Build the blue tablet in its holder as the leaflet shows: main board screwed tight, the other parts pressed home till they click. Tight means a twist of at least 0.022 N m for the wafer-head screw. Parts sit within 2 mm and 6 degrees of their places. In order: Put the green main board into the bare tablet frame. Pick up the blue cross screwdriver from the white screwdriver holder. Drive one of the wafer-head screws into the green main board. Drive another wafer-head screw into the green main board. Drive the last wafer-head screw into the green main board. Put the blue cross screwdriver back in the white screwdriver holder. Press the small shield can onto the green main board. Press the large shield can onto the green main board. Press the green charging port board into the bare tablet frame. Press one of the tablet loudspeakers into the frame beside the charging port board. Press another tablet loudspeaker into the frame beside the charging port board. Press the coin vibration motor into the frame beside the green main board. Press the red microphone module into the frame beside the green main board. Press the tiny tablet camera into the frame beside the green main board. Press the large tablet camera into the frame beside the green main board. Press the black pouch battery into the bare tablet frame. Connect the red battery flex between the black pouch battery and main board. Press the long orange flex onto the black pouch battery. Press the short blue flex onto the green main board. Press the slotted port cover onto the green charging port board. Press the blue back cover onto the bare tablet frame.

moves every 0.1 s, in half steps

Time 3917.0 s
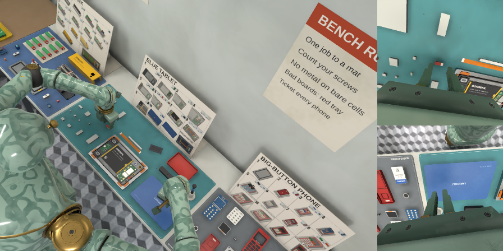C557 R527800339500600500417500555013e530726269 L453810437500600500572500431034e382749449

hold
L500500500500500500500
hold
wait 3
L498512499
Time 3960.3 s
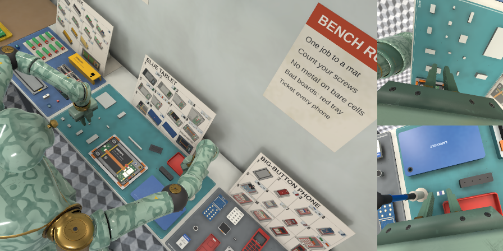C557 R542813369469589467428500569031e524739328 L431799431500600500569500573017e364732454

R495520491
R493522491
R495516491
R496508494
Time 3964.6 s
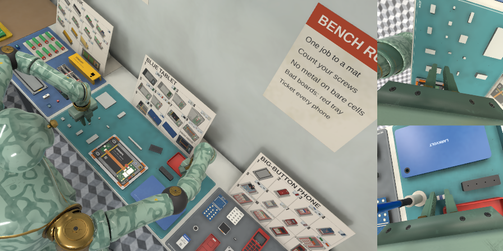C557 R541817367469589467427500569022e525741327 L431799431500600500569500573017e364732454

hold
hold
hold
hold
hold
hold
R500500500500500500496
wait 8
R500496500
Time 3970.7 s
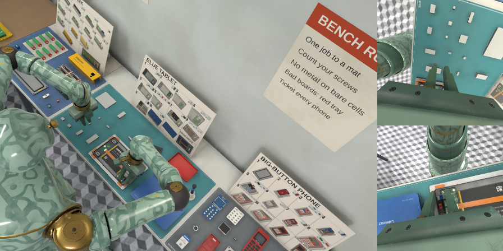C557 R477812369470590468428500569025e525735328 L431799431500600500569500573017e364732454

R505498498523500477500
R509502495534500467500
R513502495540500463500
R510500498536500467500
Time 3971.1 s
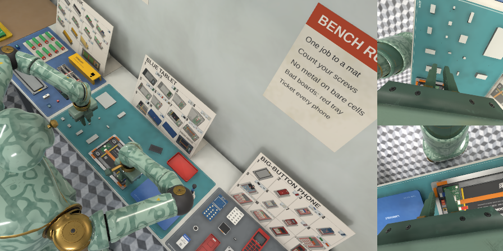C557 R479813369492599492428500569025e528731323 L431799431500600500569500573017e364732454

R507500499525500478500
R503500499514500488500
hold
hold
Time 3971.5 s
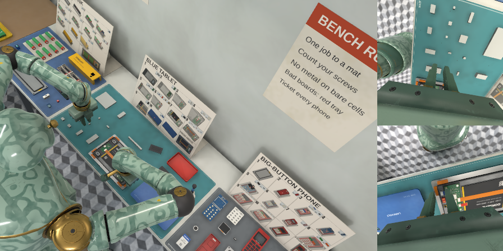C557 R480813369500600501428499569025e529730322 L431799431500600500569500573017e364732454

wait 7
R498500499
R498504499
R500510500
R500510500
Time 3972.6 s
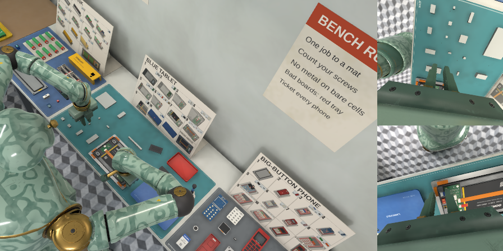C557 R480814369500600500428500569025e528730322 L431799431500600500569500573017e364732454

R500506500
hold
hold
hold
R500496500 L486498513
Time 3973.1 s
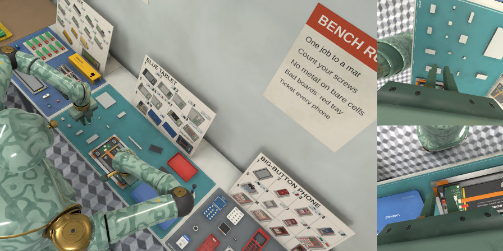C557 R480814369499600500428499569024e528731322 L431799431500600500569500573017e364732454

R501488503498500499540 L469496528
R509474515499498497540 L453494543
R520464530501494498535 L447494549
R538472555500486500500 L454500541
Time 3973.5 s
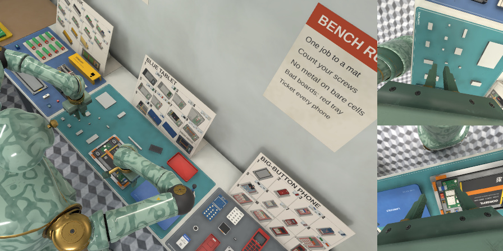C557 R482810372500600500427500568070e528727323 L423798440500600500569500572017e352731453

R552486576499476502500 L469506526
R560496589500470500500 L486506513
R562498589500470500500
R561498587500470500500
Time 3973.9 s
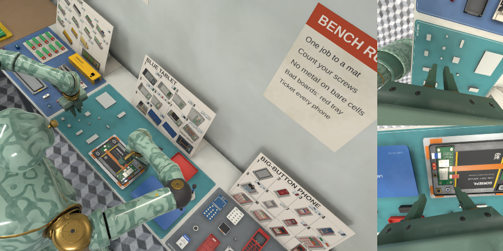C557 R494808389500600499415500553070e526728329 L419799443500600500569500573017e348731451

R561498587503470499500
R559504586503470499500
R554508582503472499500
R541516561501482498500
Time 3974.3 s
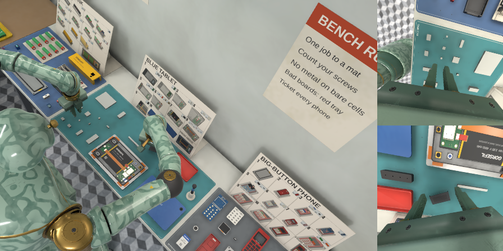C557 R506809407499600499406499533070e519734339 L419799443500600500569500573017e348731451

R526522537501492498500
R513516516
hold
hold
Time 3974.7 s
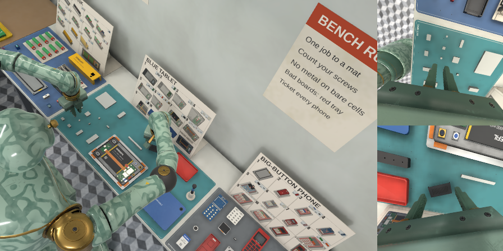C557 R510812412499600499405500530070e515737343 L419799443500600500569500572017e348731451

hold
hold
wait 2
R500506500
R500514500
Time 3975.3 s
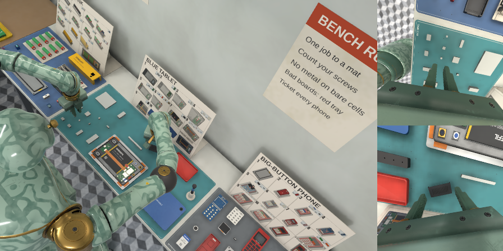C557 R510812412500600500405500530070e515737343 L419799443500600500569500573017e348731451

R500524500
R498528499
R498524499
R498514499
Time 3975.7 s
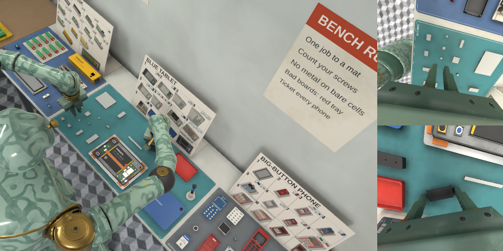C557 R510817412500600499405500530070e514740343 L419799443500600500569500573017e348731451

R498506499
R500502500
hold
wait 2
R501498498
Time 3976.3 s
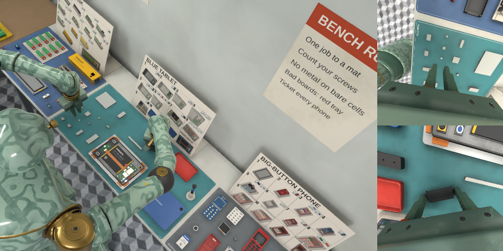C557 R510818412500600500405500530070e514741344 L419799443500600500569500573017e348731451

R501494498
R500492500 L500498500
hold
hold
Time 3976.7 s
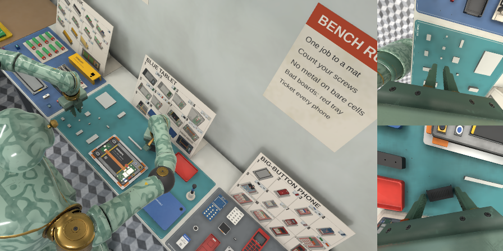C557 R510817412500600500405500530070e514740343 L419799443500600500569500573017e348731451

R498500499500500500485
hold
hold
hold
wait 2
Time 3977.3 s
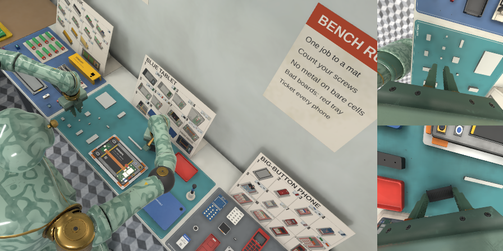C557 R510817412500600500405500530060e514740343 L419799443500600500569500573017e348731451

R501494498
R498486499
R492470499
R477458497500494500500
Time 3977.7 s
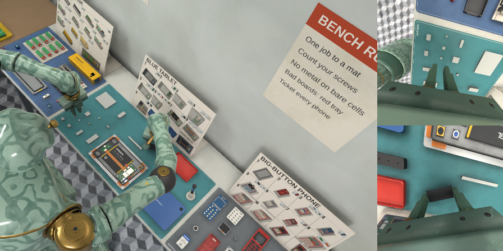C557 R509813412500600500404500530060e515739343 L419799443500600500569500573017e348731451

R448458495500478500500
R423468493500458500500
R405482492500444500500
R399494492499438502500
